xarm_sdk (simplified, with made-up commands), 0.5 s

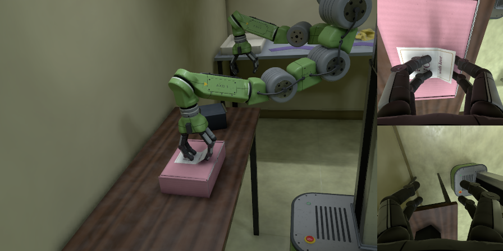R 464 -320 132, -12 1 -99, -99 11 12, 79, tips 19 -48 147, 18 47 147, -18 47 147, -18 -47 146. L 521 415 82, -10 1 -100, -100 0 10, 40, tips 18 31 147, 18 -25 145, -18 -24 146, -18 28 147. Base. Camera 213 1354 673, 30 -85 -44, -95 -28 -12
right.set_servo_cartesian([464.4, -319.8, 131.5, 173.3, -0.2, -96.2])
right.set_gripper_position(533)
right.move_thumb(18.5, -47.6, 146.5)
right.move_index(18.4, 47.4, 146.5)
right.move_middle(-18.4, 47.4, 146.8)
right.move_ring(-18.4, -47.3, 146.4)
left.set_servo_cartesian([521.5, 415.2, 81.6, 174.4, 0.3, -90.0])
left.set_gripper_position(269)
left.move_thumb(18.2, 30.8, 146.8)
left.move_index(18.4, -25.1, 145.3)
left.move_middle(-18.4, -24.5, 145.6)
left.move_ring(-18.4, 28.3, 146.6)
base.move(0.0, 0.0, 0.0)

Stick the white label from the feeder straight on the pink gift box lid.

right.set_servo_cartesian([463.7, -320.0, 131.8, 173.3, -0.2, -96.2])
right.move_thumb(18.6, -47.4, 146.5)
right.move_index(18.4, 47.5, 146.9)
right.move_middle(-18.4, 47.7, 146.8)
right.move_ring(-18.4, -47.0, 146.7)
left.set_servo_cartesian([509.0, 415.0, 79.4, 175.0, 0.2, -90.0])
left.set_gripper_position(466)
left.move_thumb(18.2, 38.4, 146.6)
left.move_index(18.4, -47.0, 146.5)
left.move_middle(-18.4, -47.6, 145.7)
left.move_ring(-18.4, 38.2, 146.4)
base.move(-0.1, 0.0, 0.0)
